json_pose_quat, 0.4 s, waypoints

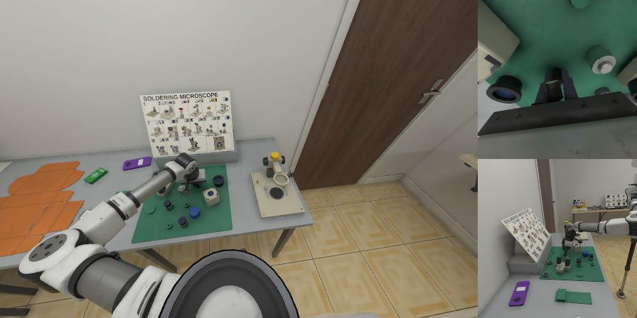R 733 133 28, 27 0 -96, -1 100 0, 19. Base. Camera 250 -10 678, 69 -9 -72, -13 -99 0
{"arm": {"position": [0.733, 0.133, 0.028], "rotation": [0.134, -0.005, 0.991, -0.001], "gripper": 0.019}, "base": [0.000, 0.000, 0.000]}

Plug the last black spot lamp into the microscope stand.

{"arm": {"position": [0.733, 0.129, 0.066], "gripper": 0.000}}
